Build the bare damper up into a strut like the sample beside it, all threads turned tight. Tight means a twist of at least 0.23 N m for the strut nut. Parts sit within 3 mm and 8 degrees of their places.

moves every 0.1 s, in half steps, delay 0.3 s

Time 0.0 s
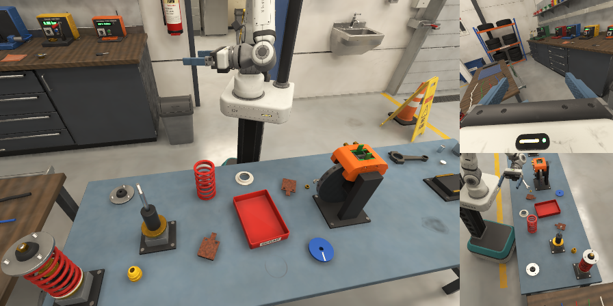C542 R470562437404510525526514596110e525492489

hold
B503500506
B511500520
B521501540
R502502494 B529501561
B535502577
R502500500 B537503587
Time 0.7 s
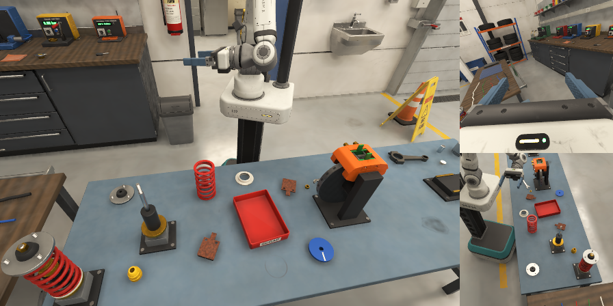C542 R471562433403510523524514596110e525492487

R502500498 B535503585
B527503573
B517503554
R498498506
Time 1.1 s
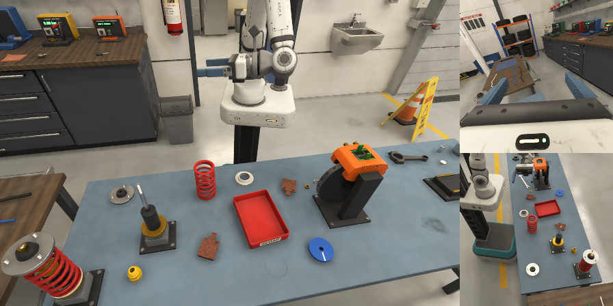C542 R483562412401510508510514599110e527492474

hold
R496498504
hold
hold
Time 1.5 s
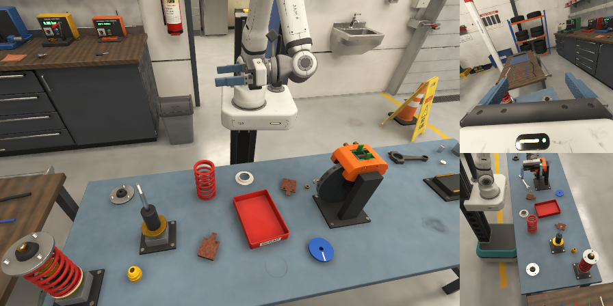C542 R492562401401510498499513599110e530492467

hold
hold
R508526502500498498500 B500500500
R518556502500496496500
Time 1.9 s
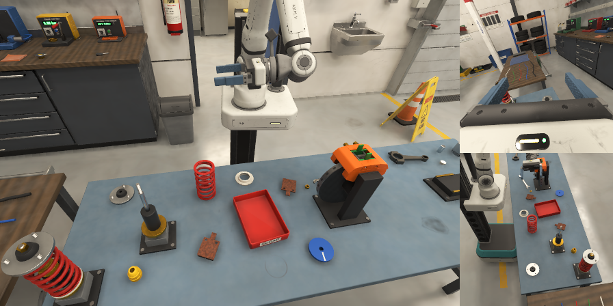C542 R491562402401510498499514599110e530492467

R528586502502494492500
R534602507504494490500
R536612513504494488500
R536616513504494486468
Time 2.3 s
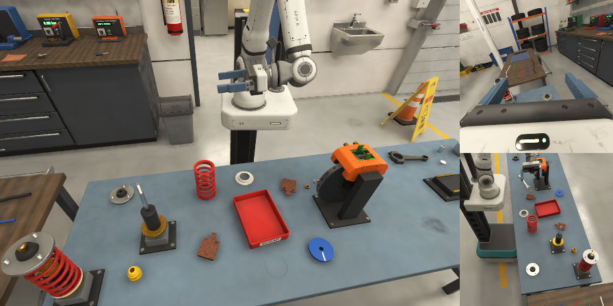C542 R493569402401511496498514599110e531493464

R536616513504494482500
R536614515504494480500
R536614515504496480500
R536616517506496480500
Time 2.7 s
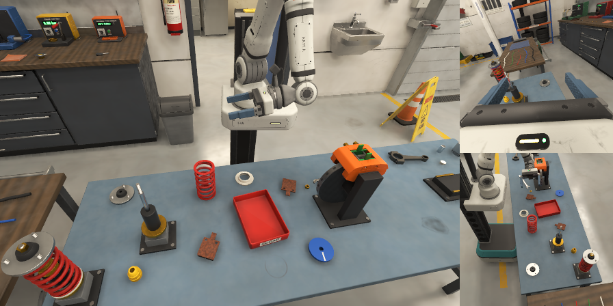C542 R500592404402520492494511599110e539498451

R536616517506494478500
R536616519506494476500
R536616521506496474500
R534616523508496474500
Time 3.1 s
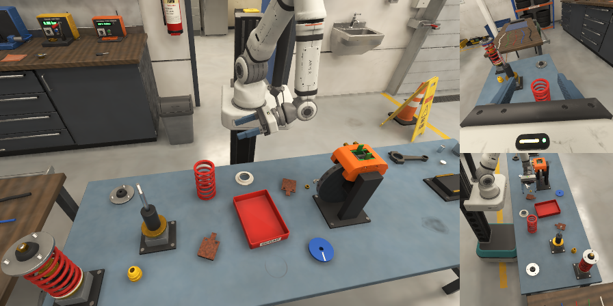C542 R508615407406533490492508599078e548506438

R532614526508496474500
R528614530508496474500
R525614534506498476500
R521614536506498476500
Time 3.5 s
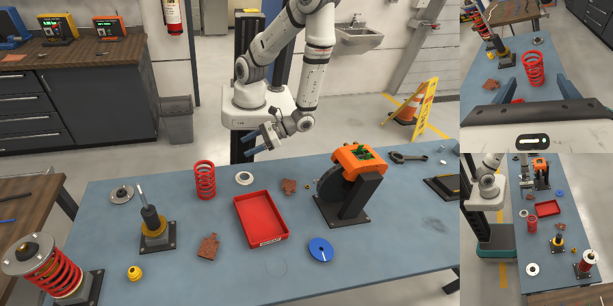C542 R515639412413548488490505599078e558517428

R515612538506500476500
R509606536506502478500
R502590528504504482500
R498566518504504488500
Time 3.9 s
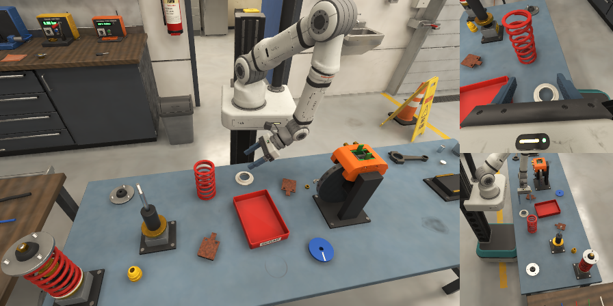C542 R519662419422562490488502599078e568531419

R498536510502502492500
hold
R500500500
hold
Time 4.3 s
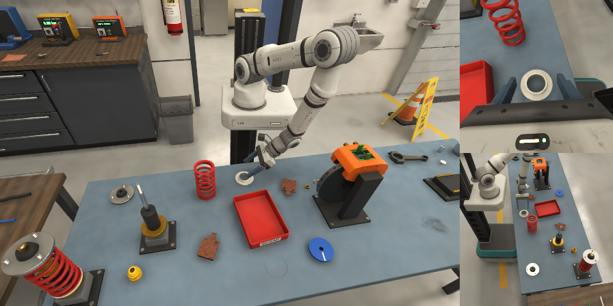C542 R520679424429570494491500600078e572546411

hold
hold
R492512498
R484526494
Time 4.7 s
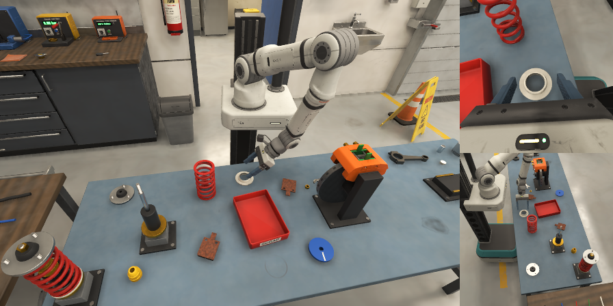C542 R520679424430571494491500600078e571547410

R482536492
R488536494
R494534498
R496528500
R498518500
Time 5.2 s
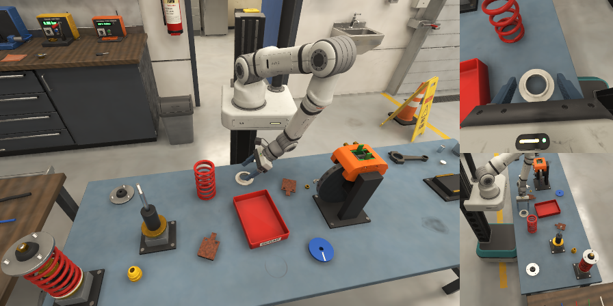C542 R517684423430571494491500600078e569552406

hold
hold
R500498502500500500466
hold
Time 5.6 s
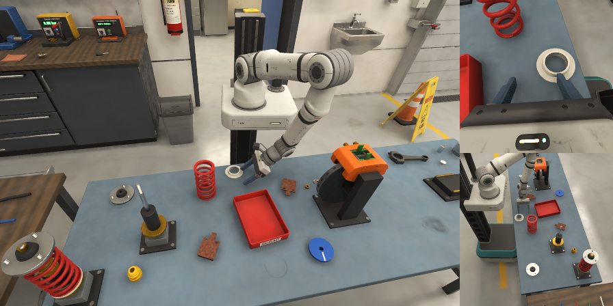C542 R516689422430571494491500600078e569559403

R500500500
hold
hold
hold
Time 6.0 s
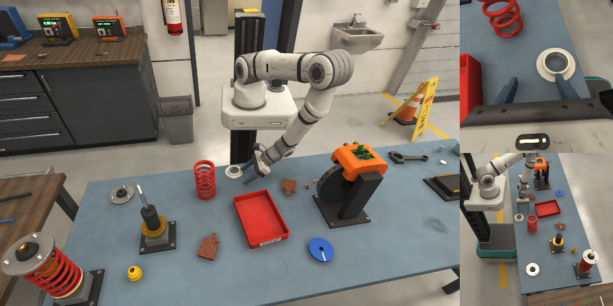C542 R516689423430571494491500600067e570559403

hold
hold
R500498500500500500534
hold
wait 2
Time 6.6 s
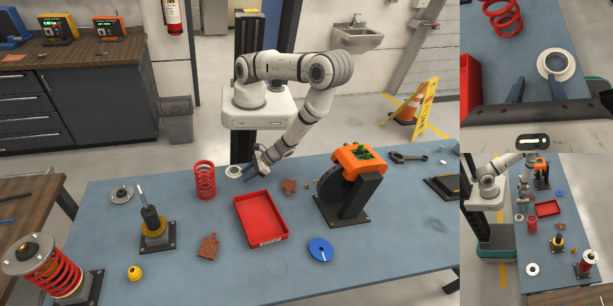C542 R516689423430571494491500600044e569559403

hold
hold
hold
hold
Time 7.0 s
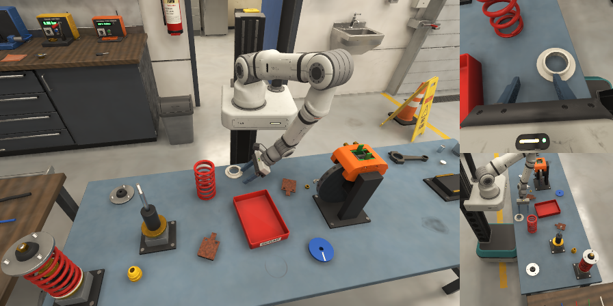C542 R516689423430571494491500600068e569559403

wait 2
R496482504500506500500
R492464510500514500500
R484458518500524500500
R478464526500532500500
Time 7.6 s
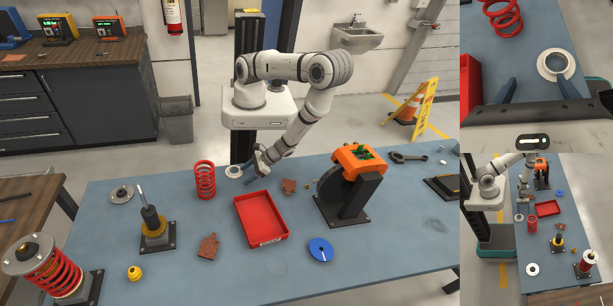C542 R516689423430571494491500600078e569559403

R474472532500540500500
R471476536500542500500
R471482534500534500500
R474488530500526500500
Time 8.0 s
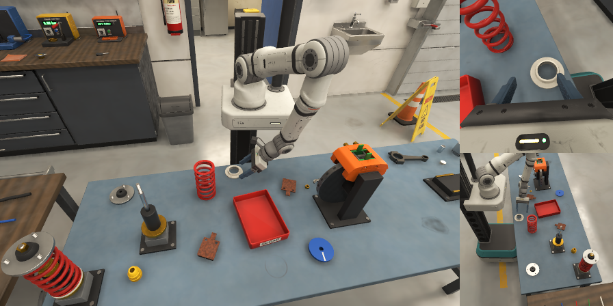C542 R513681427430571506509500600078e563550404

R484494520
hold
R500500500500500502500
hold
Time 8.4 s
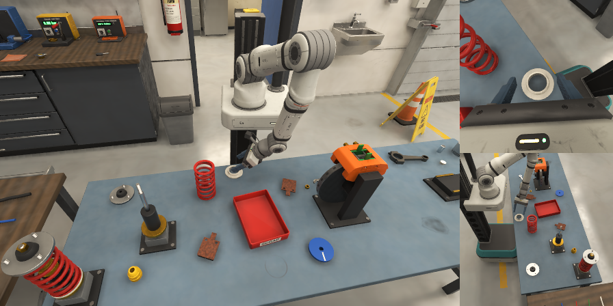C542 R507678433433571522531500595078e553546402

R500500500
R498508500
R492522502
R488536500
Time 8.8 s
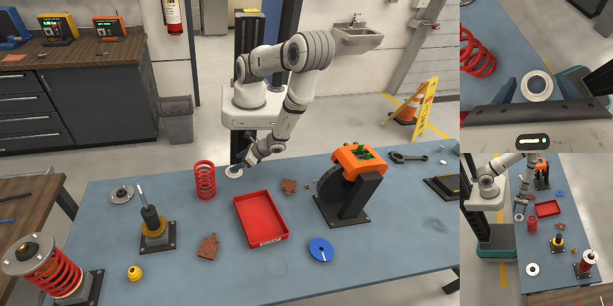C542 R507678433433570522532500595078e552546401

R488540500
R492538500
R496534502
R498524502
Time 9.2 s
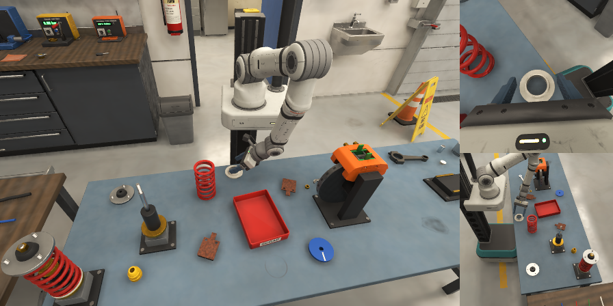C542 R505683433433570522532500595078e551551399

R500512500
hold
hold
R500498500500500500466
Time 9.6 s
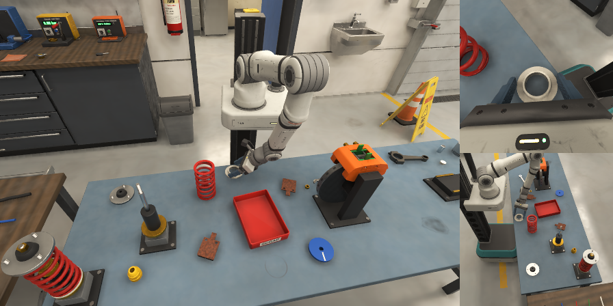C542 R505689434433570522532500595078e551558396

hold
hold
hold
hold
hold
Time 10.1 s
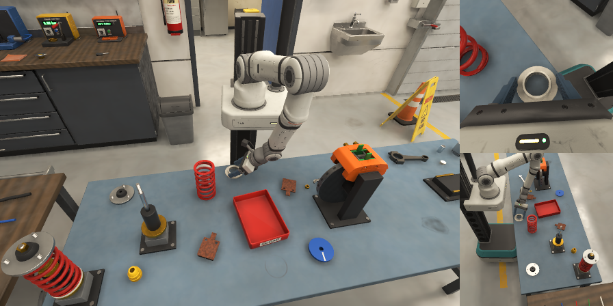C542 R505689433433570522532500595070e551559396

hold
hold
R500472494
R498442488
R494412476
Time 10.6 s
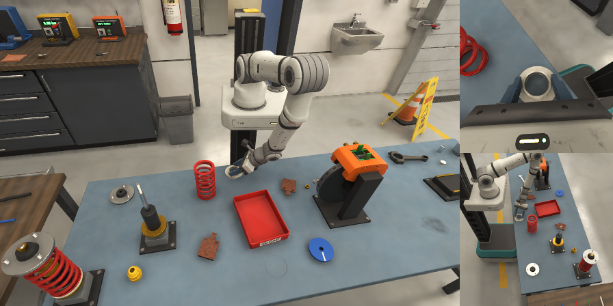C542 R505689433433570522532500595056e551559396

R489398468
R485390460500502500500
R481388460
R477390456500500500500
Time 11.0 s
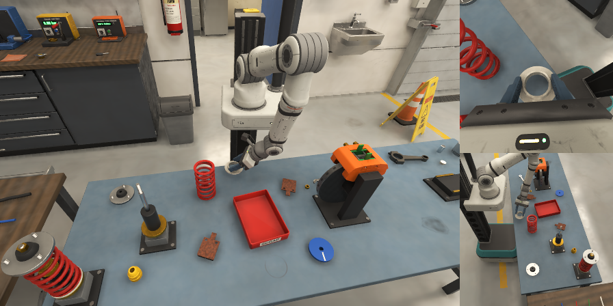C542 R504677430433571522532500595056e548547400

R473392454500494502500
R467394449500490502500
R463394447500486502500
R459398447500484502500
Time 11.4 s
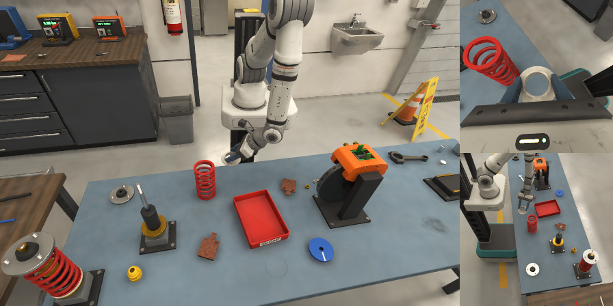C542 R500655422434571522532500595056e538523414

R455400445500482502500
R451404443500480502500
R445408439500478502500
R441414437500476502500
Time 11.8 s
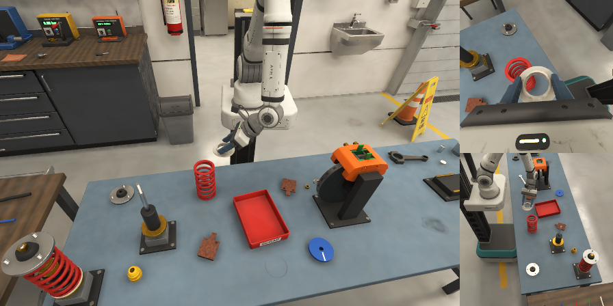C542 R493634411431571516522500597056e530507432

R437420433500476500500
R431426431500476500500
R427432429500474502500
R423440425500472502500
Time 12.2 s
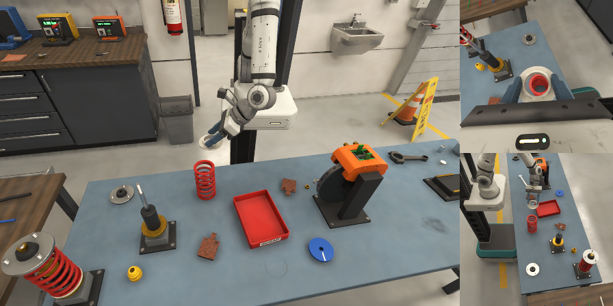C542 R482616399430571505507500600056e524498447

R421448423498470502500
R419458421498470500500
R417468419500470500500
R415480415500470500500
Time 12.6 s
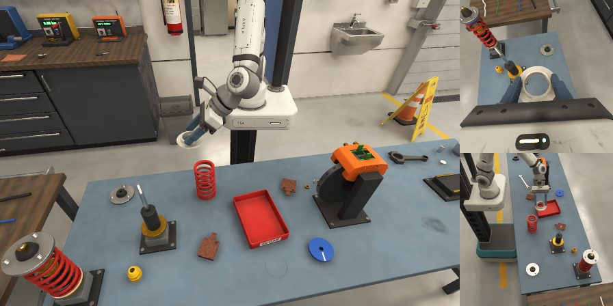C542 R467603384430571493489499599056e519496453

R415494413500468502500
R417512413498468502500
R423530419498468500500
R441552435498472500500
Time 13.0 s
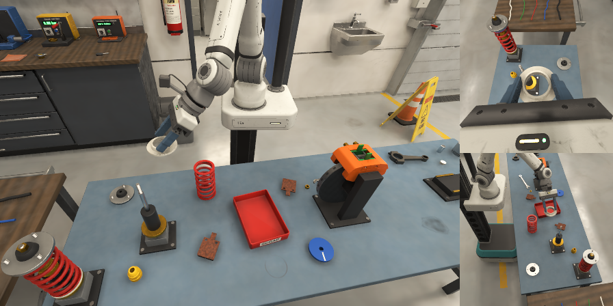C542 R450597367433571478469500595056e512497451

R461570453500478500500
R482584476500486500500
R496592490
R502596500
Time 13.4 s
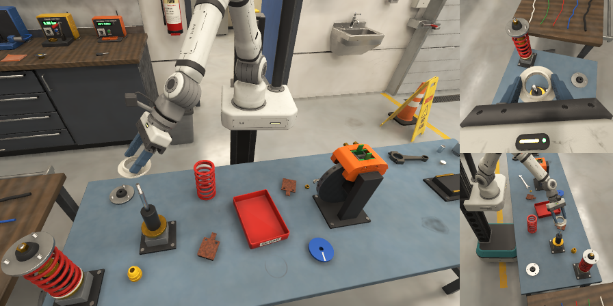C542 R436603352438571465450500587056e503504441

R504596502
R502594502
R500590500
R500578500
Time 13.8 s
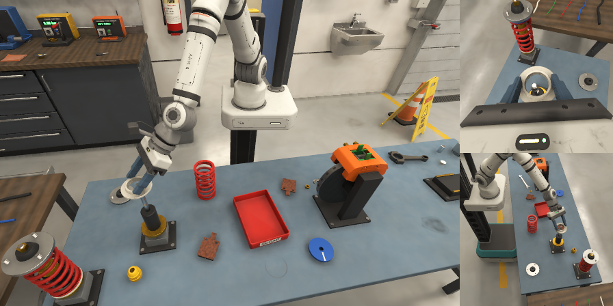C542 R435622350440571462446500584056e497511431

R500564500
R502536500
hold
hold
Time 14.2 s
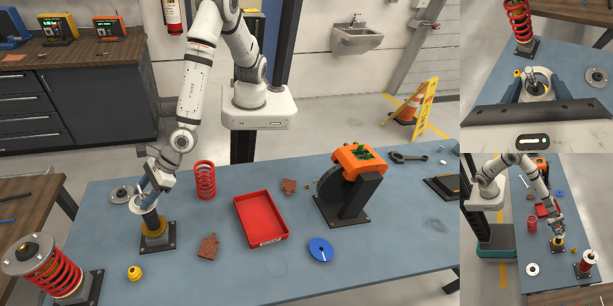C542 R435639350440571462446500584056e492521422

R500498502
hold
R502506500
R506514498
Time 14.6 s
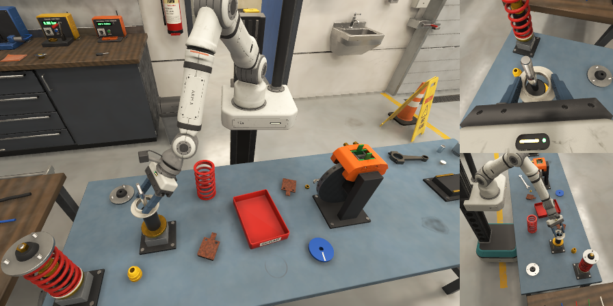C542 R435642350440571462446500584056e491524419

R508522496
R504522498
R502520500
R500518500
R500520500
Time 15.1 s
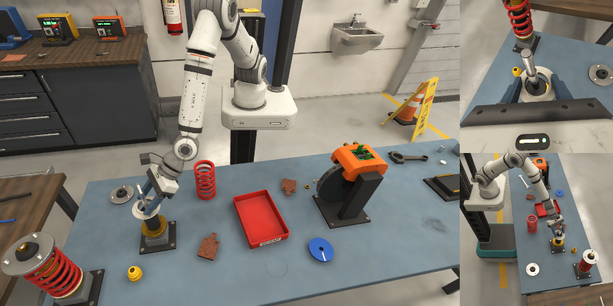C542 R436644350440571462447500585056e491525418

R500520500
R500516502
hold
hold
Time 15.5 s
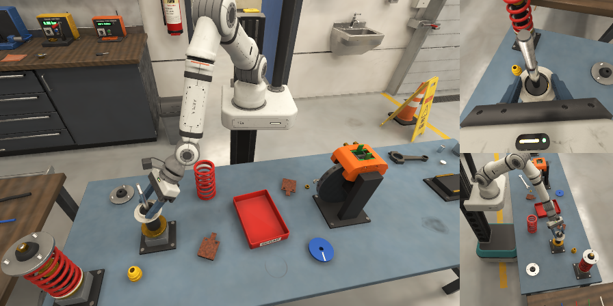C542 R436649349440571462446500584056e490528416

hold
hold
R500518502
R500536502
R500552500
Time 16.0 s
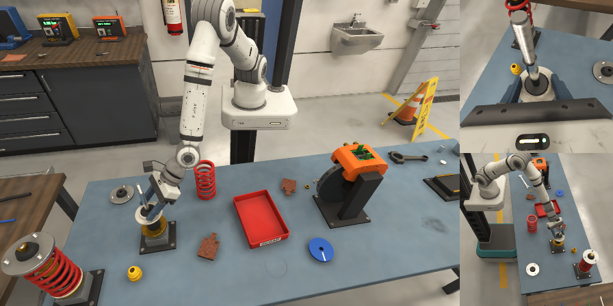C542 R436651349440571462446500584056e490529415

R500554500
R500554502
R500550502
R500540502
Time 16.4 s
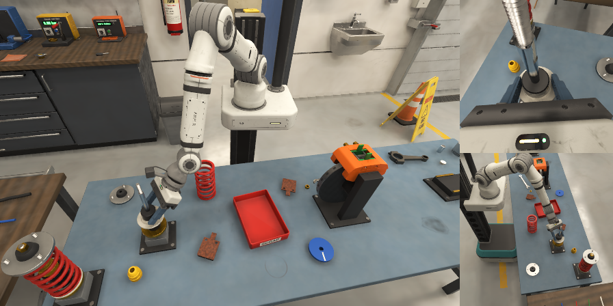C542 R436658349440571462446500584056e488533412

R500526500
R500512500
hold
hold
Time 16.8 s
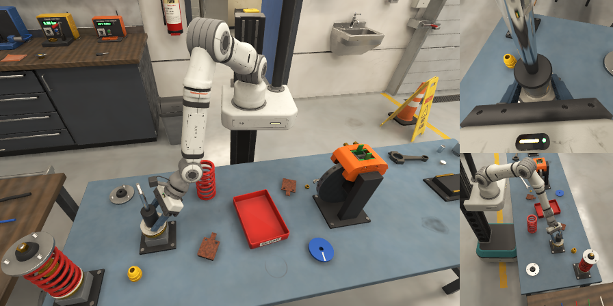C542 R436667349440571462446500584056e486541408

R500500500
hold
hold
hold
R500500500500500500522
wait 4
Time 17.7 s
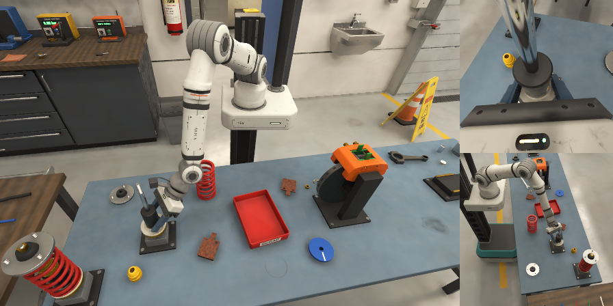C542 R436668349440571462446500584056e486542407

hold
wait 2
R518486512500504498500
R540472523502506496500
R568458525502508496500
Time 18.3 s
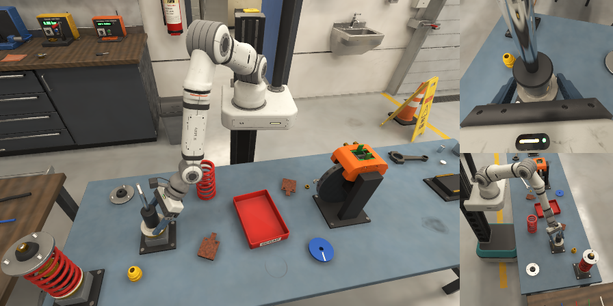C542 R436668349440571462446500584078e486542407

R584458519504508494500
R584466493504510492500
R571474465504510492484
R547486435504512492500
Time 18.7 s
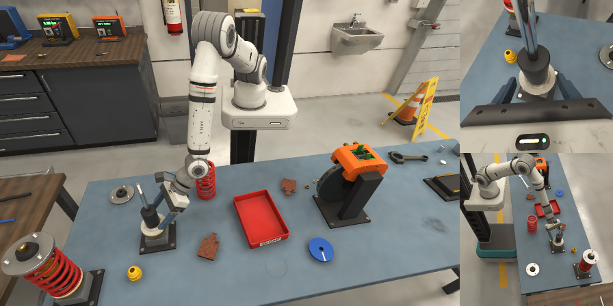C542 R443663353440572465449500586078e491536409

R525494414504514492500
R502504402504518492500
R482512400502520494500
R459520405502522494500
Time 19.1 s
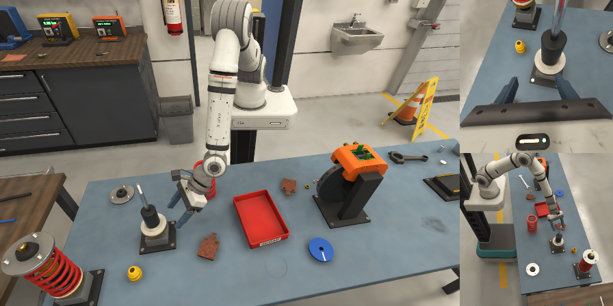C542 R457657347441576471456500590067e502532408

R441526415502524494500
R423534435500524494500
R411542457500524494500
R402548482500522496500
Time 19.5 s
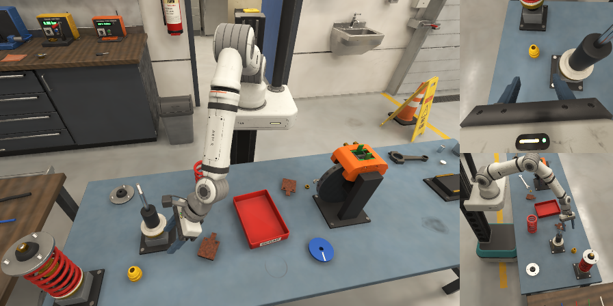C542 R455660327442579481468500595062e502545400

R406550499500518498500
R424544509498514500500
R444532511498510502500
R470518508
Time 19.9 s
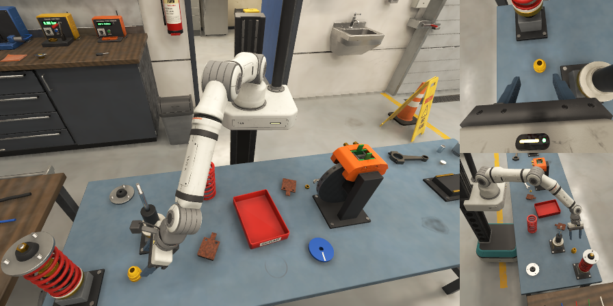C542 R438668317443582492485499599062e493566394

R488506504
hold
hold
hold
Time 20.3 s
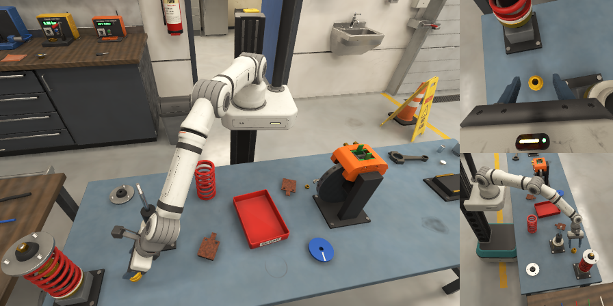C542 R426675319442582496492500600062e487577394

R496516496
R492534494
R492544494
R496540496
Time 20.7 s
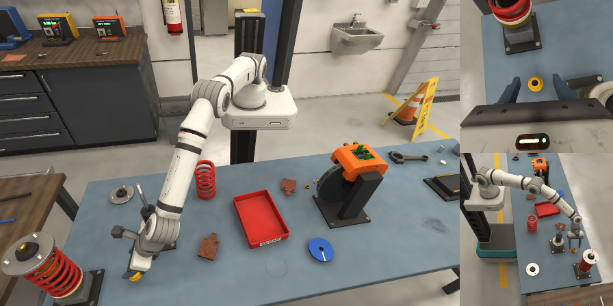C542 R426675319442581495492500600062e487576394

R500536500
R500536500
R500534500
R500532500
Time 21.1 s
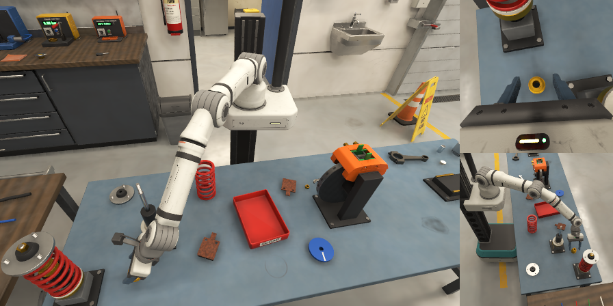C542 R425682318442581496492500600062e486585394

R500520500
hold
hold
R500498500500500500462
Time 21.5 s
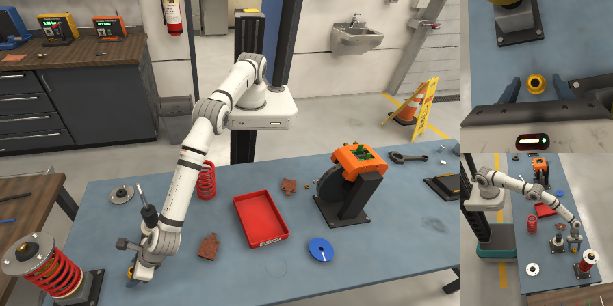C542 R425689318442581495492500600062e486592394

hold
hold
hold
hold
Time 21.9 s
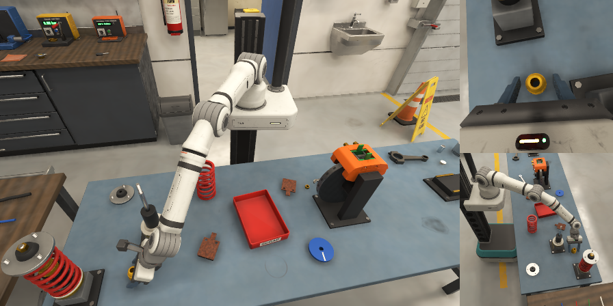C542 R425690318442581495492500600057e486593394

hold
hold
hold
R500470502
